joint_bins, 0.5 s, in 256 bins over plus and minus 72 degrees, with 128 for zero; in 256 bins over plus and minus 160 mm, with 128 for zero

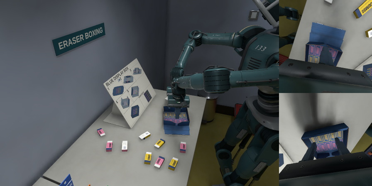R joints 89 27 -118 93 94 -49 -28, 456 -66 57, 0 25 -97, -100 -1 -1, 62. L joints 93 17 -118 90 93 -63 -17, 451 56 75, -1 0 -100, 100 2 -1, 0. Torso joints 481. Base. Camera 539 937 728, 12 -86 -50, -99 -12 -3

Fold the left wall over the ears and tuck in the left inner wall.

118 124 127 119 124 133 124 143 124 143 120 133 119 134 121 0 128 128 128 128
